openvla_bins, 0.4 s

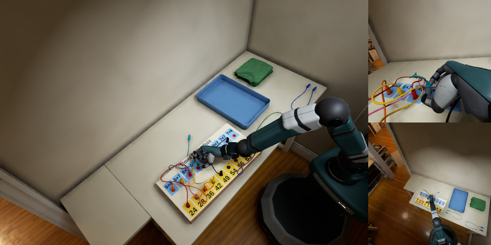R 61 195 1111, -58 77 27, -61 -63 48, 2, tips 18 34 106, 18 58 108, 6 45 62. Base. Camera 1098, -8 -61 -79

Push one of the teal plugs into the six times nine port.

128 135 139 123 130 130 0 128 128 128 128 128 128 128 128 128 128 128 128
